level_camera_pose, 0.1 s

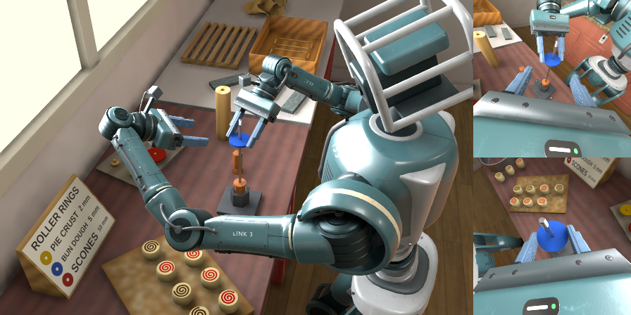R 11 833 1060, -46 70 -55, -77 0 63, 57. L -99 771 1005, 81 43 41, 45 -1 -89, 75. Base. Camera 1917, 0 65 76, 100 0 0
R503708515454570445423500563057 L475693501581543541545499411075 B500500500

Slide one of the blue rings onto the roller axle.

R503721515454570445423499563047
